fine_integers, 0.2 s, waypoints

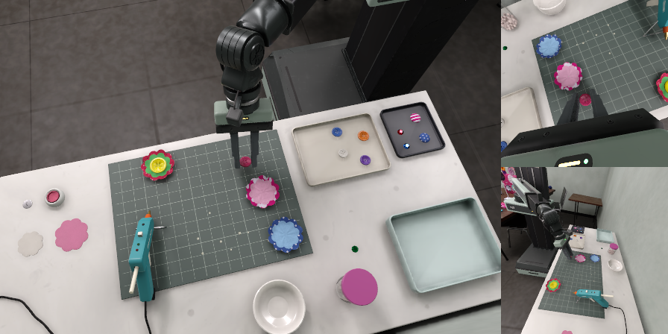R 545 544 891, 6 42 -90, 99 -15 0, 26. Camera 614 841 1619, -10 -36 -93, -97 23 1
54487,54351,89137,-21318,-18364,-4773,2550

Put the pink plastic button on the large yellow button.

59315,53266,89117,-21368,-18337,-4865,2138
